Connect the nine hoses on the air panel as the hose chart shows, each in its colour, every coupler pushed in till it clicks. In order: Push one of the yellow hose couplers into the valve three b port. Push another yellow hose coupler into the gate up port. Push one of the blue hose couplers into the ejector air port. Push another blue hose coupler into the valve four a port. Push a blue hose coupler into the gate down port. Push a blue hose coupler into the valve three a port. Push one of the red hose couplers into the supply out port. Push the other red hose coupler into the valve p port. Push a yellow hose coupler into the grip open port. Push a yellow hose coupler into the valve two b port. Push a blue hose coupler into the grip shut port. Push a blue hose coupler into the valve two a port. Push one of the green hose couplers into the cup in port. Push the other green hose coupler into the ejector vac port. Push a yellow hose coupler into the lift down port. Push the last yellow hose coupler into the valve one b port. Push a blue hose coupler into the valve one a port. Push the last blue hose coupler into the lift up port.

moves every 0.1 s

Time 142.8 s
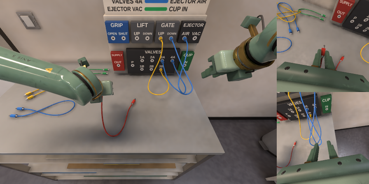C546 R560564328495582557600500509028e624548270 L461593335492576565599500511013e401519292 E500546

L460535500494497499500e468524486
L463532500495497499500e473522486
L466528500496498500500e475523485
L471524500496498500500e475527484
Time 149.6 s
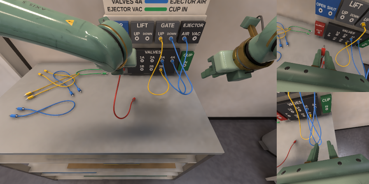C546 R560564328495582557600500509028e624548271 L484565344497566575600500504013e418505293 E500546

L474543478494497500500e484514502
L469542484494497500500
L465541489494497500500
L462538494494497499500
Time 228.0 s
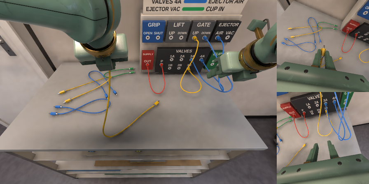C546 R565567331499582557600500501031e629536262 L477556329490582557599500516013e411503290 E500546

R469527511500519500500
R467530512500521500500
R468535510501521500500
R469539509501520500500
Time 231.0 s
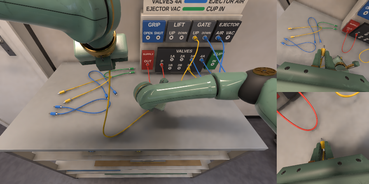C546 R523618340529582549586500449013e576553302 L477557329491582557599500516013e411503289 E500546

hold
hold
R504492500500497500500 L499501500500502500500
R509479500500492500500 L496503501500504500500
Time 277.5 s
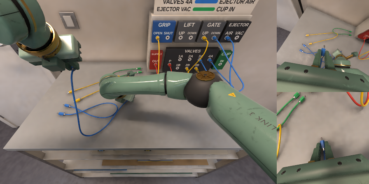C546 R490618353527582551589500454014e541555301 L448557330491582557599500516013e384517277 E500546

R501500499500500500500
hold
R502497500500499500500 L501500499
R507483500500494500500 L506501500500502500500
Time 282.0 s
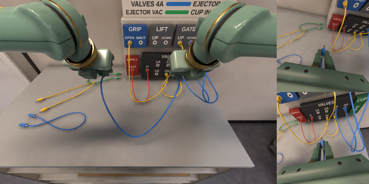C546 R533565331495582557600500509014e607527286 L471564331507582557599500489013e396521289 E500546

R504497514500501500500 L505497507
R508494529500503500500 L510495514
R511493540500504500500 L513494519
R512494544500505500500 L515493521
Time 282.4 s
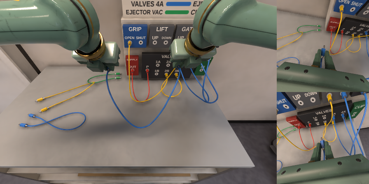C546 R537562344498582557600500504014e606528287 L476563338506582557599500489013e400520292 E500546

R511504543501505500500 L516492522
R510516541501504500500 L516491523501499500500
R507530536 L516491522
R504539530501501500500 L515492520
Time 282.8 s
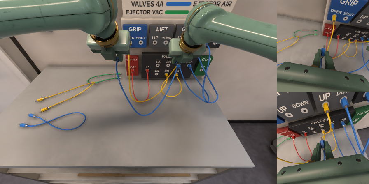C546 R541572361501583556600500499014e602535291 L483559348506582557599500490013e409520296 E500546

R501539525 L513493518
R500536523 L512494517
R499531522 L511494515
R500525522 L509495513
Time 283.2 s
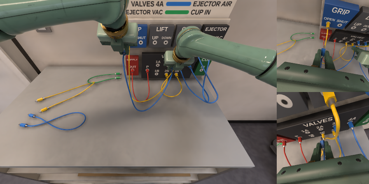C546 R541587372501582557600500498014e597545294 L488557355506582557599500490013e417520299 E500546

R500518520 L508495511
R500512516 L507496508
R499506509 L504497504
hold
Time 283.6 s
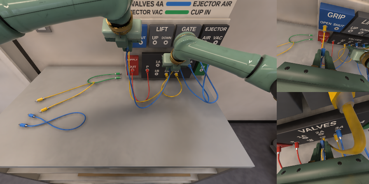C546 R541592378501582557600500498014e593549296 L491556358506582557599500490013e421520300 E500546

R499499499
hold
hold
hold
hold
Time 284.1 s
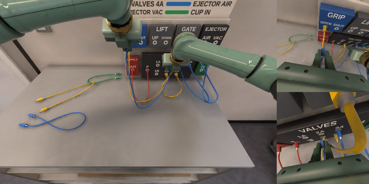C546 R541592378501582557600500499014e593549296 L491556358506582557599500490013e421520300 E500546

R500499501
R501499503
R501499504
R501499505499499500500
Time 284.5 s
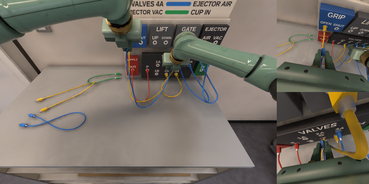C546 R541592380501582557600500499014e593549297 L491556358506582557599500490013e421520300 E500546

R501499505
R501499505
R500499505
R500499505
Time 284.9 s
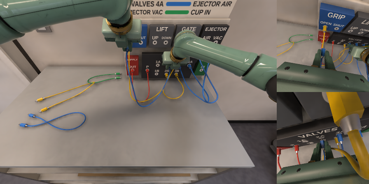C546 R542592382500583556600500500014e591549297 L491556358506582557599500490013e421520300 E500546

R500499506
R500499507
R500499507
R500499508
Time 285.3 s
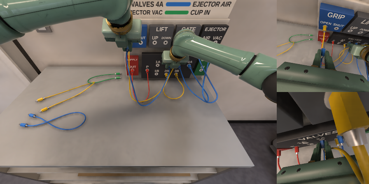C546 R541592384500583555600500500014e589549299 L491556358506582557599500490013e421520301 E500546

R500499507
hold
R500499503502500500500
R500499501
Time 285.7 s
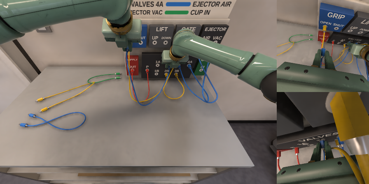C546 R541592384500583556600500499014e589549299 L491556358506582557599500490013e420520301 E500546

hold
R500499501
hold
hold
R500500500500500500500
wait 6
L500499500
R500499499500500500515
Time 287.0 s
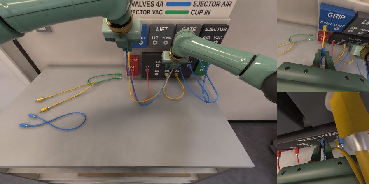C546 R542592384500582557600500499014e589549298 L491556358506582557599500490013e421520300 E500546

hold
hold
hold
R500498499 L500499500500499500500
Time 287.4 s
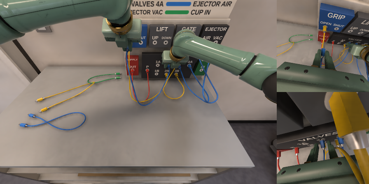C546 R542592384500582557600500499029e590549298 L491556359506582557599500490013e421520300 E500546

R500487493 L505499503
R500472484 L511499506500498500500
R501461477 L514499507500497500500
R501455473 L515499508500497500500
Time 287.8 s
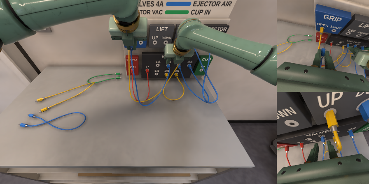C546 R542579377500582557600500499029e594544296 L495556362504582557600500494013e426520301 E500546

R501453471 L516500509500497500500
R503454470 L516501510501497500500
R510460467500499500500 L514503510501497500500
R518469464500498500500 L511506510
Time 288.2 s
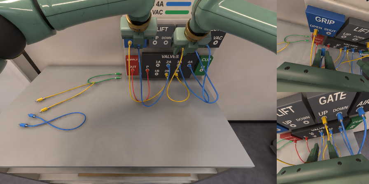C546 R545561363499582558600500501029e602534292 L502557366501582557600500498013e436520302 E500546

R525485460499497500500 L507507512
R528499457499497500500 L503506513
R528507456499497499500 L501504513
R527509458499497499500 L500503513
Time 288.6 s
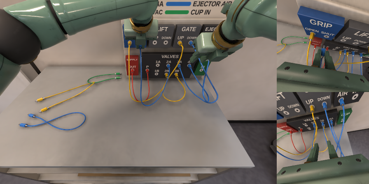C546 R556561345497582557600500505029e617533279 L503560372501582557600500498013e441523303 E500546

R524509463500497500500 L500503512
R521508468499497500500 L500502510500499500500
R517506473499498500500 L500502509
R513505478 L500502507
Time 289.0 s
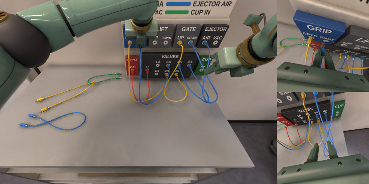C546 R565564332495582558600500509029e627536265 L504561377500582557600501499013e445525304 E500546

R508503487499499500500 L500501504
hold
R500500499 L499499500
hold
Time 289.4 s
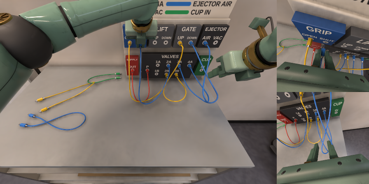C546 R566565330494582557600500510029e629537261 L504562378500582557600500499013e446526304 E500546

hold
hold
hold
L500499501
L501499503
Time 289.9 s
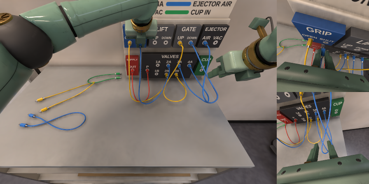C546 R566565330494582557600500510029e629537261 L504561378500582557600500499013e446526304 E500546

L502499504
L502499504
L501499504
L500499505
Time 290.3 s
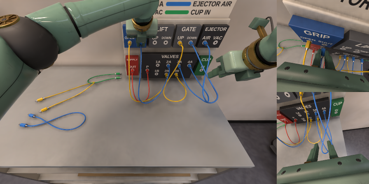C546 R566565330494582557600500510029e629537261 L504561380500582557600500499013e448526303 E500546

L500499505500500499500
L500499505
L500499505500500500500
L500499506
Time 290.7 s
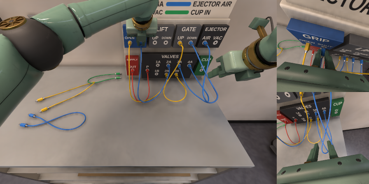C546 R566565330494582557600500510029e629537261 L504561382501583556600500499013e451527303 E500546

L500499507
L500499508
hold
hold
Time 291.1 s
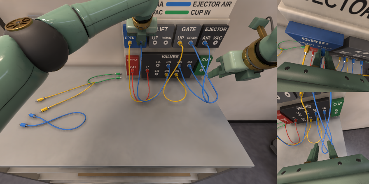C546 R566565330494582557600500510029e629537261 L505561384500583556600500499013e454527303 E500546

L500499502
L500499500
L500499499
hold
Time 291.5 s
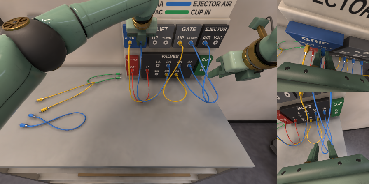C546 R566565330494582557600500510029e629537261 L504561384500583556600500499013e453527303 E500546

hold
L500499500500500500515
hold
hold
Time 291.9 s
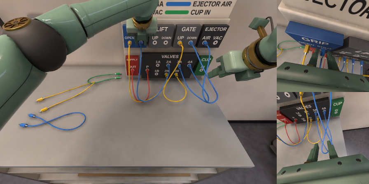C546 R566565330494582557600500510029e629537261 L504561384500583556600500499028e453527303 E500546

hold
L499495496
L496483486
L490474475
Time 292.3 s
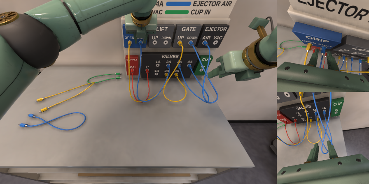C546 R566565330494582557600500510029e629537261 L503557380501582557600500499028e450525303 E500546

L479475466500501500500
L467484462500502500500e443484495
L458497462e438490491
L455507464499502500500e439499488
